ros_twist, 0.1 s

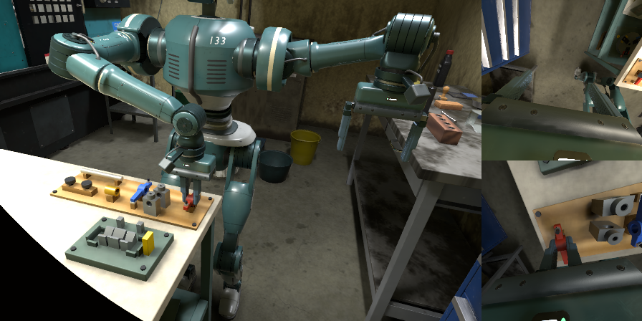R 364 86 43, 0 0 -100, 1 -100 0, 18. L 357 468 252, 0 0 -100, 0 -100 0, 110. Base. Camera 936 335 488, -86 -19 -47, -26 96 7

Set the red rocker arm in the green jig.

right_twist: {linear: {x: 0.000, y: 0.001, z: 0.045}, angular: {x: 0.00, y: 0.00, z: 0.00}}
right_gripper: {position: 0.011}
left_twist: {linear: {x: 0.000, y: 0.000, z: 0.000}, angular: {x: 0.00, y: 0.00, z: 0.00}}
left_gripper: {position: 0.110}
cmd_vel: {linear: {x: 0.000, y: 0.000}, angular: {z: 0.00}}
